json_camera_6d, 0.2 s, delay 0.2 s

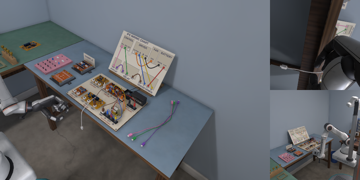R -419 154 1163, 82 56 13, 36 -67 65, 8, tips 24 45 155, 25 88 157, 9 61 105, -14 57 94, -30 56 84. Base. Camera 1719, 11 -74 -66
{"arm": {"position": [-0.419, 0.154, 1.163], "rotation": [-0.450, 0.484, 0.750, 0.357, -0.673, 0.648], "gripper": 0.008, "thumb": [0.024, 0.045, 0.155], "index": [0.025, 0.088, 0.157], "middle": [0.009, 0.061, 0.105], "ring": [-0.014, 0.057, 0.094], "little": [-0.030, 0.056, 0.084]}, "base": [0.000, 0.000, 0.000]}

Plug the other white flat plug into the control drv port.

{"arm": {"position": [-0.413, 0.180, 1.186], "rotation": [-0.462, 0.488, 0.741, 0.326, -0.683, 0.653], "gripper": 0.008, "thumb": [0.024, 0.045, 0.155], "index": [0.025, 0.087, 0.157], "middle": [0.009, 0.062, 0.105], "ring": [-0.014, 0.057, 0.094], "little": [-0.030, 0.056, 0.084]}, "base": [0.000, 0.000, 0.001]}
